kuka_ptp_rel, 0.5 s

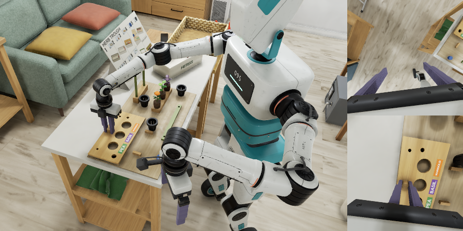R joints 78 20 -89 42 -95 79 -30, 622 -237 840, 0 0 -100, -79 61 0, 21. L joints 105 52 -90 84 -82 103 -146, 505 327 1088, 0 0 -100, 0 -100 0, 128. Torso joints 395. Base. Camera 673 738 1874, -25 -67 -70, -95 32 4

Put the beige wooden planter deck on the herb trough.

R: PTP_REL {A1 5.07, A2 5.75, A3 0.78, A4 10.95, A5 0.88, A6 5.84, A7 5.32}
R: GRIP(0.0)
L: PTP_REL {A1 0.02, A2 0.03, A3 0.01, A4 0.09, A5 0.01, A6 0.01, A7 0.07}
